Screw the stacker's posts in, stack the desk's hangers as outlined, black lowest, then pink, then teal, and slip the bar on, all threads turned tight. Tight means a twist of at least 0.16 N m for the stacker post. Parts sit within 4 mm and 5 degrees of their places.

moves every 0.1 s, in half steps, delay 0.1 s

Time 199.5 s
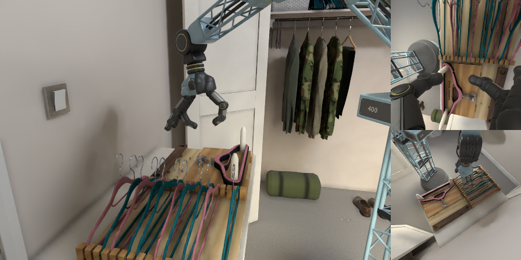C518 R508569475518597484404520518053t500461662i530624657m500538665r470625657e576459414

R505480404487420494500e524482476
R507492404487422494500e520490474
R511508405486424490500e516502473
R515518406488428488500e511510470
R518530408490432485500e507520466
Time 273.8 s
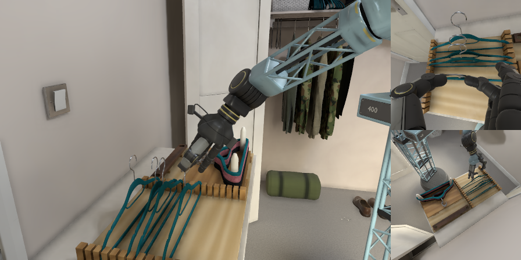C518 R493586430438578494524527593035t500469658i530596675m500528660r470603673e610477364

R500390502e536418523
R498378502e539412528
R503376508e542412532
R519388531500500498500e538418534
R542408558499498496500e531426540
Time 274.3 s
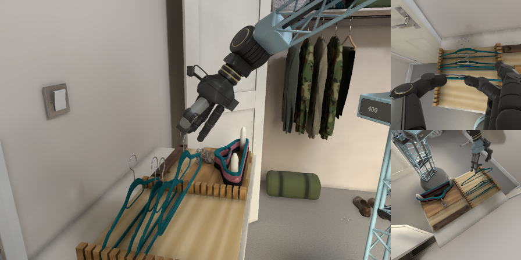C518 R493558430438578494524527593035t500469658i530595676m500528660r470602674e619455370

R562446585499498494500e513438544
R575480603497498494500e497450545
R581496611497498492500e486458549
R583500610499498492500e480462552
R583500610499498492500e476464554
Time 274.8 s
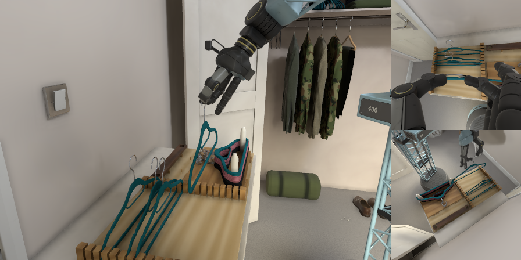C518 R509545452442581492524527593035t500469658i530595676m500528660r470602674e622440381

R581502611499498492500e471466559
R581502612499500492500e468468564
R583500612499500492500e466470568
R583500610499498492500e465472572
R582502608499498492500e462476579
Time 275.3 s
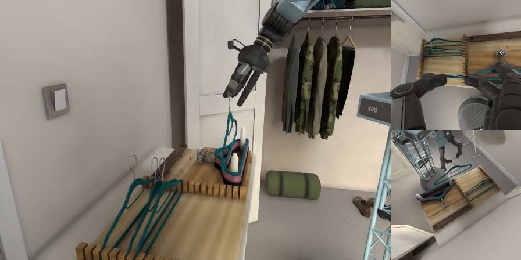C518 R531545480446584490525527593035t500469658i530595676m500528660r470602674e615430398

R581500611499498492500e459478584
R580502609499498492500e453486583
R567512599e439508573
R553522589501500494500e436518569
R531534578e437522573
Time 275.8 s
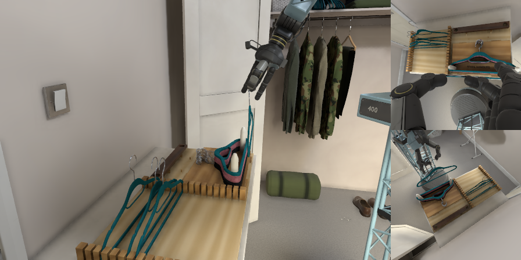C518 R552546508451586487524527593035t500469658i530595676m500528660r470602674e603426419

R508540574e437526575
R473536559499500494500e438538553
R437522538498502488500e445546523
R411514525496504478500e443558501
R398516523495506466500e435574500
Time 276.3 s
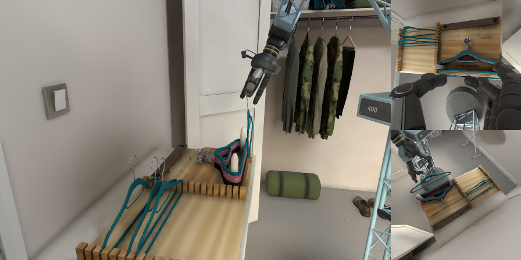C518 R550554525456589486526527593035t500469658i530595676m500528660r470602674e587434434

R395528525494508462500e427588510
R397540525495508466500e426594520
R406554521497508472500e431596525
R416566520500508478500e439596524
R428578518503508481500e447592523
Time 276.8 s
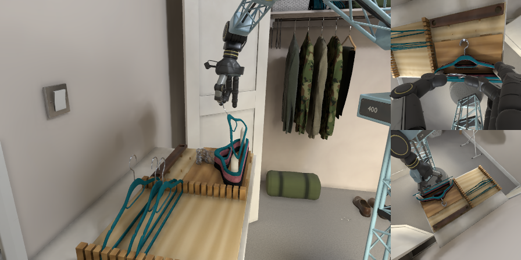C518 R525563531484597484539522589035t500469658i530595676m500528660r470602674e569457438

R439588514505508483500e453592520
R453596510506506485500e460588519
R465602508504506487500e464590518
R477602506504504489500e472582513
R482598503507502491500e479572505
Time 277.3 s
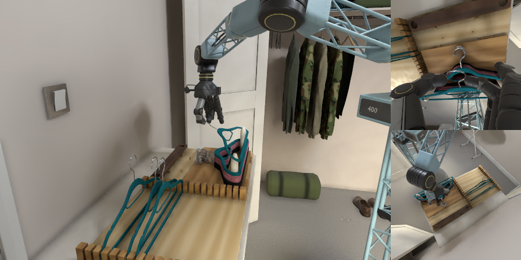C518 R510587535500599487548511587035t500470658i530595676m500528660r470602674e556482444

R486588502507502493500t500507497i500500501e484564503
R490576500507502493500e488560498
R494562501505502493500e490554500
R496552501505500493500
R498536500503500495500
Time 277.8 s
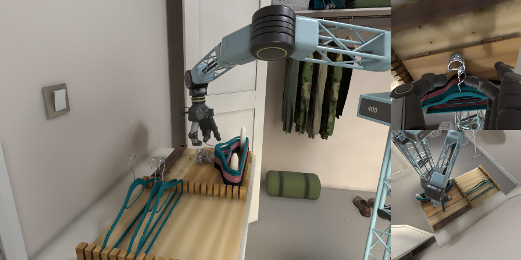C518 R507609536509599492550503587034t500470658i530595676m500528660r470602674e552500445

R498516500
hold
hold
hold
hold
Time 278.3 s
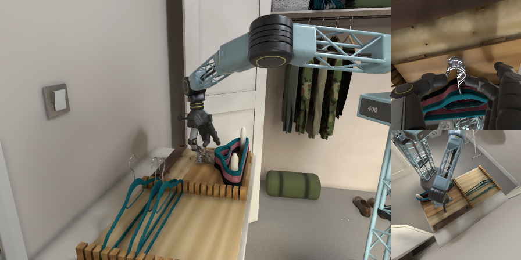C518 R507614536511599493550500587034t500470658i530595677m500528660r470602674e551504446

Rt500505498m500493498r500504497
Rt500501499m500498499r500501499
Rt500499500m500501500r500501500
hold
Rt500498500m500502500
hold
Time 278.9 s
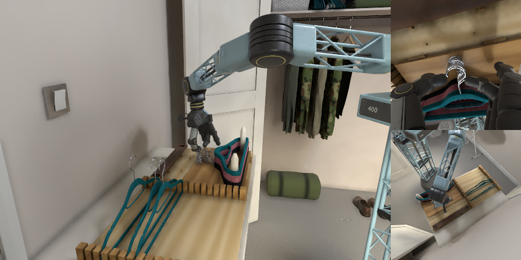C518 R507614536511599493550500587036t500469658i530595677m500528660r470601675e551504446

Rt500496500i500508496m500504500r500507496
Rt500496500i500517491m500504500r500513491
Ri500517490r500515489
Ri500514490r500514489
Ri500511492r500511491
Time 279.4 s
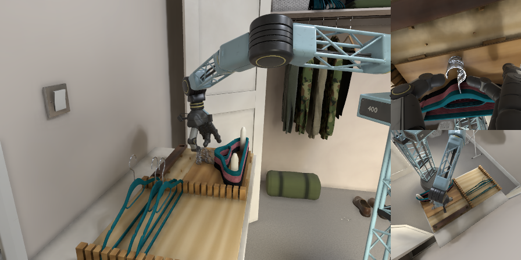C518 R507614536511599493550500587044t500465658i530611668m500533660r470615665e551504446

Ri500511491r500507494
R500494500t500498500m500502501
R500472500i500504496r500502498
R499444496t500497503m500503503e506470489
R498416486500500502500t500497504m500503504e512452476
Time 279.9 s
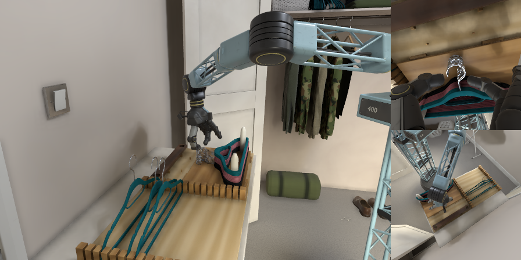C518 R507610536511599493550500587048t500464658i530623658m500535661r470624657e551502446

R493402471501498506500i500501499m500502503e520438458
R490408439502496512500m500502503e528430435
R484424411503494518500e540426410
R480440390504492522500e548432397
R479450384504492524500e556438394
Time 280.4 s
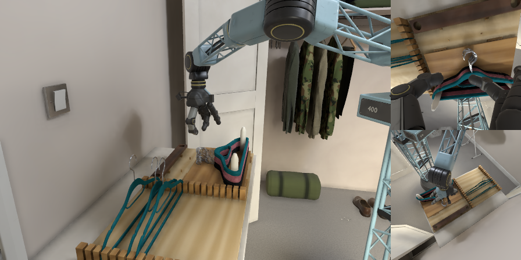C518 R503588521500600495547504588054t500461662i530624657m500539666r470624657e558486432

R479454382504492526500e561442399
R479454382502494526500e566446404
R479456382502494526500e569450412
R479462380500494526500e571454415
R479470380500494526500e572462421
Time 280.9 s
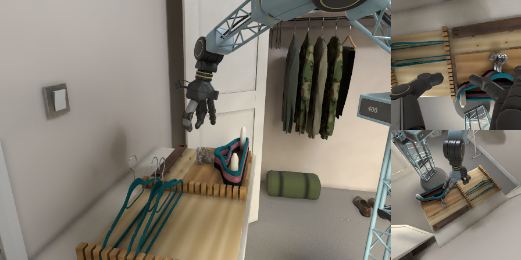C518 R497577490477597497539512591054t500461662i530624657m500539666r470624657e574471405

R477478380500496526500e571470426
R477488380500496524500e569480428
R479494380500496526500e566488433
R479504380500496526500e562498435
R479510384498496527500e559506440
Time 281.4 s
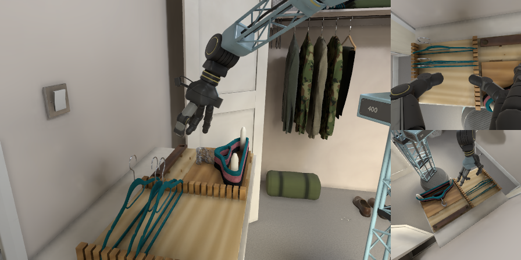C518 R490572458455589496532520593054t500461662i530625657m500539666r470624657e593464385

R480514392498496525500e552516443
R483514408497498521500e544522448
R487510429499498516500
R490508453500498510500
R496502478499500506500
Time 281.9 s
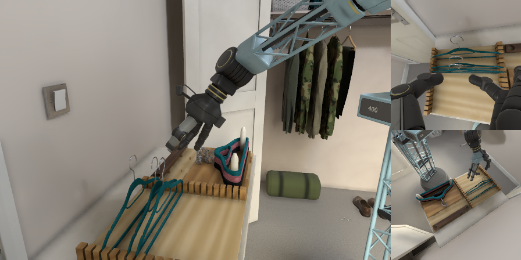C518 R485575434440580494525526593054t500461662i530624657m500539666r470624657e605468371

R499502494
R500500500
hold
R500500500
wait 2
R498502500t500499501
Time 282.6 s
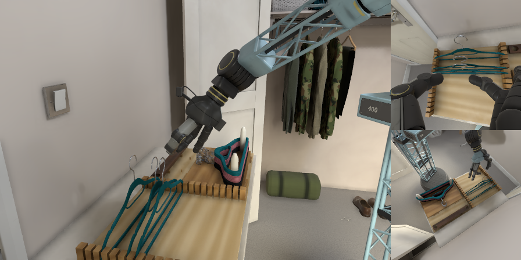C518 R485575432438578494525527593054t500461662i530624657m500539666r470624657e607468370

R488516504t500500499m500498498
R477532506t500502496m500498497
R471544507t500502498m500498500e468542503
R469542507t500503499i500497503m500496500r500497503e468544503
R475538508t500501497i500501500m500497496r500501500e470540505
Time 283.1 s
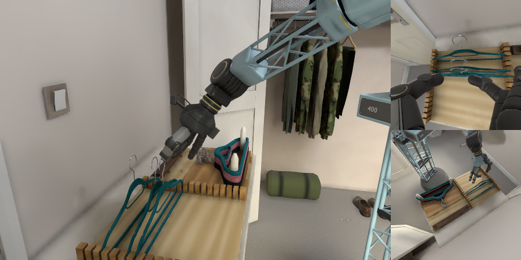C518 R480583433439579494525526593051t500462660i530624657m500536664r470624657e602473371

R477530506t500499502i500500501m500499499r500500501
R488520502t500501501i500496503m500496498r500497502
Rt500501499i500499500m500500498r500500499
Rt500504498i500502498m500498498r500502498
Rt500504498m500497499
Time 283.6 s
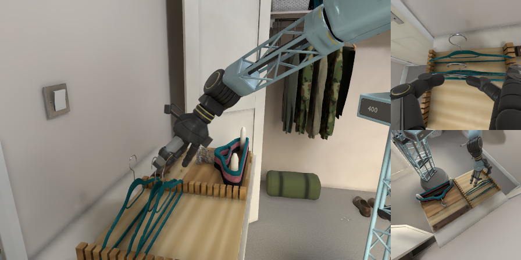C518 R476588434438578494525527593045t500464659i530619662m500532661r470623658e597480372

Rm500495500
Rm500495500
Rt500505500
Rt500503500i500503497m500497499r500499501
Rt500505498i500499500m500494497r500495505
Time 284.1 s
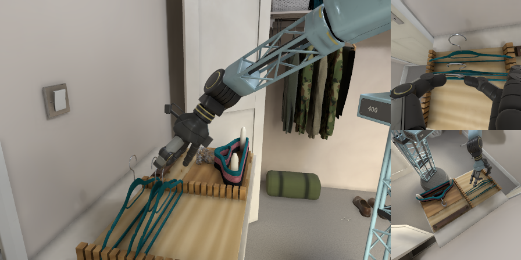C518 R476588434438578494525527593036t500468658i530621660m500528660r470625657e597480372

Rt500506497i500495504m500490495r500493506
Ri500493505r500493506
Rt500507498i500495504m500489496r500492506
Ri500497502r500492506
Rt500507497i500499500r500492506
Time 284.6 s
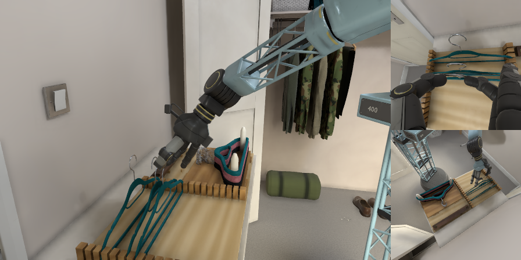C518 R476588434438578494525527593035t500469658i530609669m500528660r470615665e597480372

Ri500499501r500492505
Ri500496502m500489495r500492505
R500496500i500495503
R498472500r500494503
R498440502i500496502e515458508
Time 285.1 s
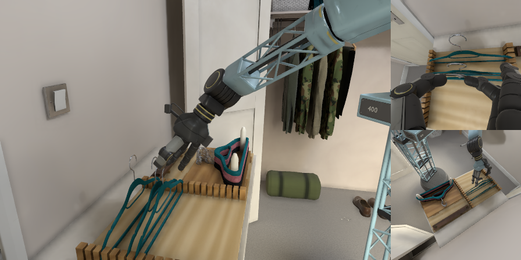C518 R476587434438578494525527593035t500469658i530605672m500528660r470604672e598480372

R500406502i500496502r500496502e524438512
R502386502r500496502e533424515
R500374502i500496502r500496502e536418521
R505374507e538422522
R527390532500498498500e536426525
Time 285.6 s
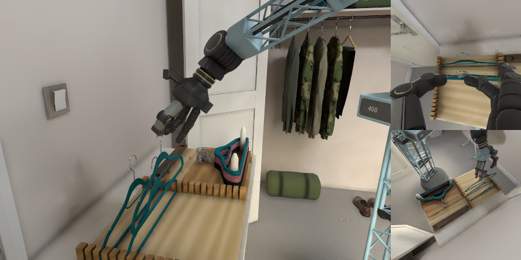C518 R476560434438578494525527593035t500469658i530599675m500528660r470597676e605463375

R556414560499498496500e533428529
R578452583499498494500i500498501r500498500e524436535
R592484594497498494500e512448539
R596500602497498494500e502456540
R598502604499498492500e499458543
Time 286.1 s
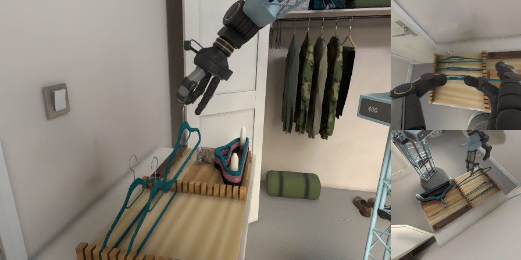C518 R494545453441580492524527593035t500469658i530597676m500528661r470594676e612446383

R599502601499498492500e496458547
R599502601499498492500e492462550
R598502602499498492500e487464555
R598502604499500492500e483466559
R598502602499498492500e480468564
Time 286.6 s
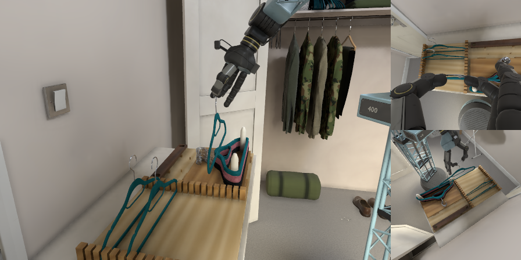C518 R520545479445583490524527593035t500469658i530597676m500528661r470594676e611435396

R599500601499498492500e478472566
R598500602499498492500e475474571
R598502602499498492500e472476577
R596506602499498492500e467482582
R589512599499498492500e463488585
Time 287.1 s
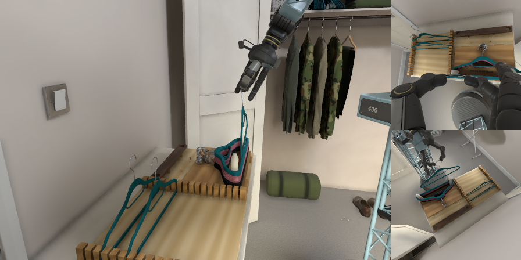C518 R546545505450586488524527593035t500469658i530597676m500528660r470594676e605427414

R560530585e450506581
R527550569e439524573
R482546550501502494500e439536548
R443526536500502490500e445542521
R411514527497504480500e439556502
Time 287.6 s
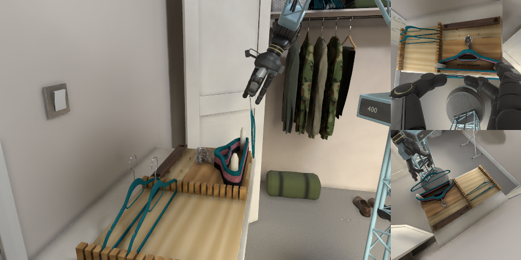C518 R553554523454588487525527593035t500469658i530597676m500528660r470595676e593429434

R397516525493506469500e429578499
R391526528494508462500e420592507
R395538525496508464500e422598517
R405554524497508470500e427598524
R414568520500508476500e433598527
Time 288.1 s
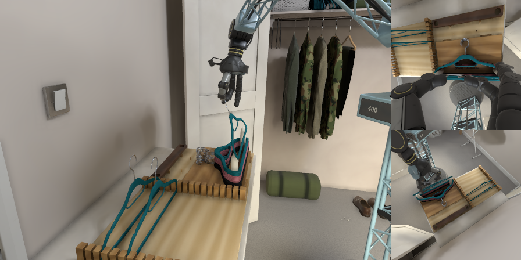C518 R528561530481597484538522590035t500469658i530597676m500528660r470595676e574450437

R426580518503508479500e443596523
R437588514503508483500e451594520
R451598510506508485500e458592517
R463602510506506489500e465584512
R476600504507504491500e473578506
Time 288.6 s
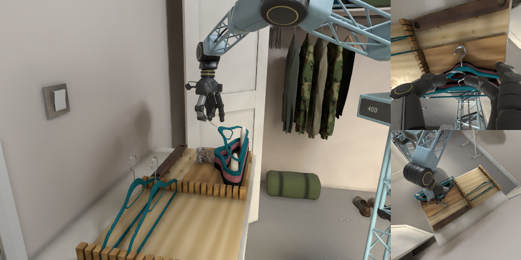C518 R511584534499599487548512587035t500469658i530597676m500527660r470595676e559476443

R484592503507502493500e478570504
R488582502505502491500e482568503
R488572502505502491500
R492564501505502491500
R494554501505500493500
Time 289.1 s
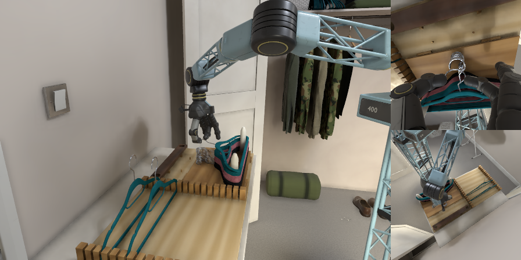C518 R507607535508599491550503587035t500469658i530597676m500527660r470595676e553495445

R496534501503500495500m500490497
hold
hold
R502498500
hold
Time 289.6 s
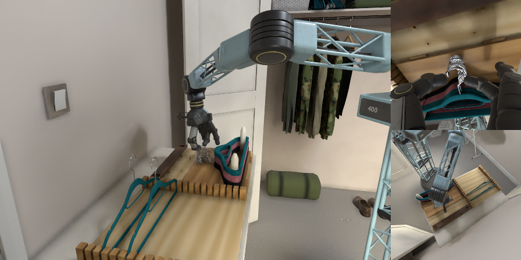C518 R506613536511599493550500586034t500469658i530597676m500527660r470595676e551502446

Rt500505498m500494498
Rt500501500m500499500
Rt500499500m500501500
hold
Rt500498500m500502500
Rt500498500m500502500
Rt500496500i500507497m500505500r500507497
Ri500516491m500505500r500518490
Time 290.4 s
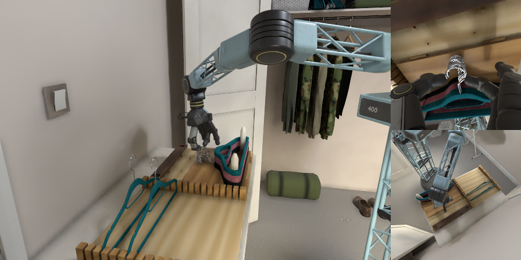C518 R507613536511599493550500586037t500468658i530597676m500528660r470595676e551501446

Ri500515491r500520489
Ri500511492r500519487
R500490500t500498501i500509493m500503501r500513491
R500464500t500498501i500510492m500502501r500508493e503486493
R499434494t500497502i500509492m500503502r500505496e508468485
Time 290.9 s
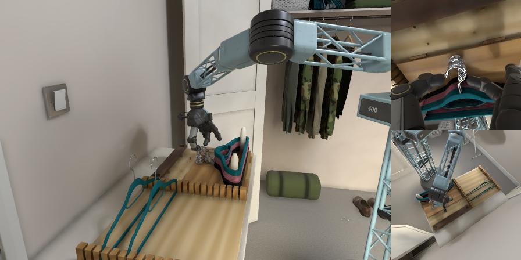C518 R506612536511599493550500586046t500464658i530615665m500534661r470620661e551501446

R495408479501498504500t500497502i500506495m500503503e515446469
R489396455502496510500t500497503m500502503e526426447
R483408420503494518500t500499502m500502503e538420419
R474430389504492522500e548426397
R469446373504492526500m500500501e557432389
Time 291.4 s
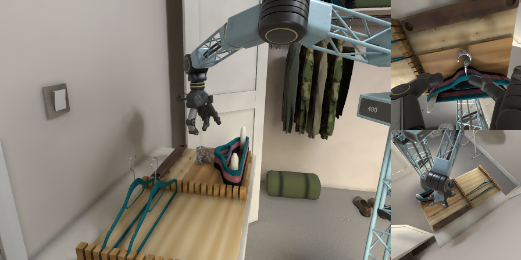C518 R504590526503600495548503588054t500461662i530625657m500538665r470625657e557486434

R469450371502492528500e564438392
R471452373502494528500e569442398
R469454371502494528500t500499501e571448403
R469462369501494528500e573454411
R469470371501494528500e572464417
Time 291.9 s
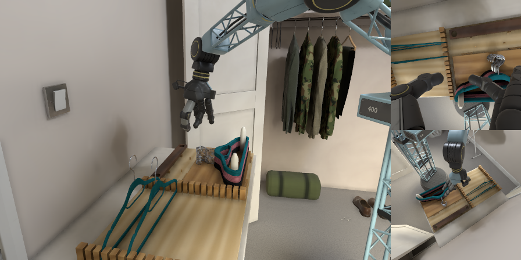C518 R495577493479598497540511591054t500461663i530624657m500538666r470625657e574470407

R469482371501494528500e571472424
R469490369501494528500e569482426
R469500371499496529500e564494431
R470506375499496529500e558502436
R473514383498496527500e553512439
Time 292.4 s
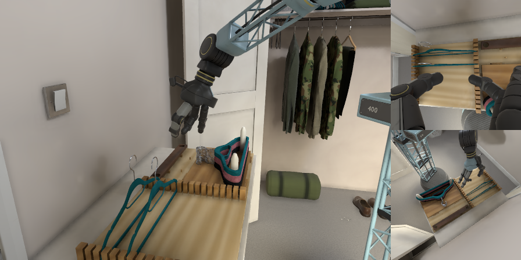C518 R486572459455589496531520593054t500460664i530624657m500538666r470625657e592464386

R475516395498498525500e544520446
R481514422499498518500e532522458
R488508449498498512500
R492504477
R497500492499500504500
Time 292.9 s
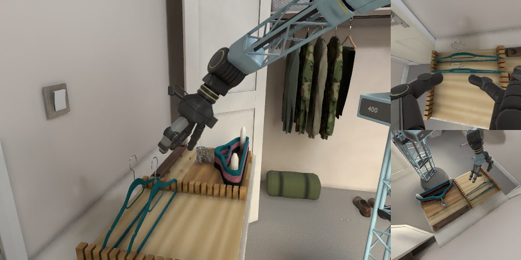C518 R480575435440579494525526593054t500460664i530624657m500538666r470625657e602467374

R498500500500500502500
R500500500
hold
hold
R488516504t500500498m500499499
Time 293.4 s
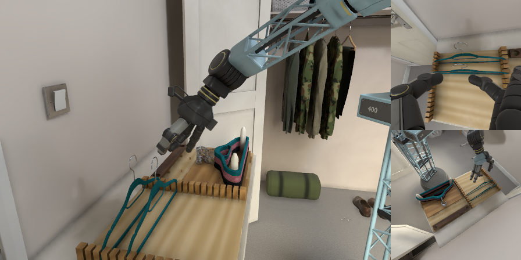C518 R479575433438578494524526593054t500460664i530624657m500538666r470625657e603468373

R477532506t500501499m500498500
R469544507t500504499i500498501m500494499r500498502e466542505
R469544507t500503495i500500499m500498495r500500499e466544505
R473540506t500501499i500501499m500500499r500500499e471538507
R477532506t500502500i500497503m500498500r500498501e477530506
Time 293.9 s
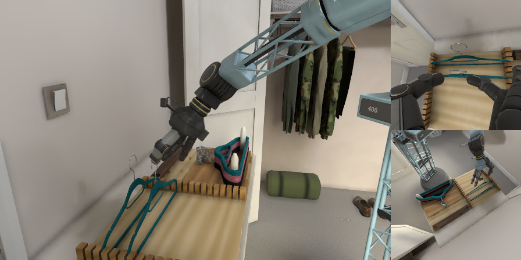C518 R473584435439579494524526593047t500463660i530623658m500534662r470622659e597475375

R488518504t500500498i500501499m500499498r500503497
R496504501t500504497i500501499m500495497
Rt500503498m500497497
Rm500497499r500506495
Rm500496500
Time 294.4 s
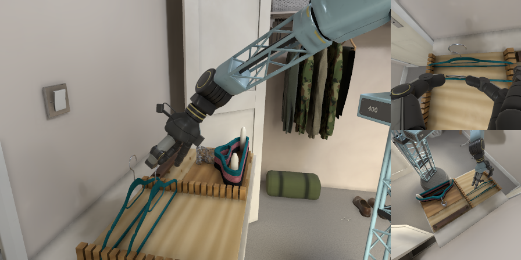C518 R470588436438578494524527593041t500466658i530624657m500531660r470620661e593479376

Rt500504500
Rt500503500m500499500r500502498
R500500500t500505499i500496503m500495498r500498501
Rt500506498i500493506m500491496r500494505
Rt500507498i500492506m500490496r500492507
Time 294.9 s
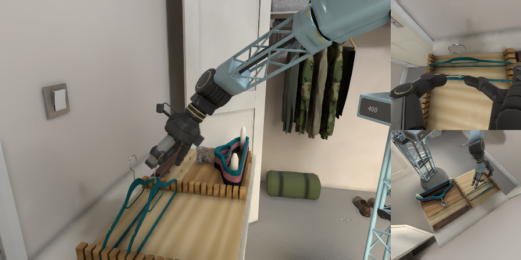C518 R470588436438578494524527593036t500469658i530622659m500528660r470620661e593479376

Ri500492506r500493505
Ri500492506r500494504
Rt500507497i500492505r500495503
Ri500492505m500489496r500493504
Ri500492505r500492505
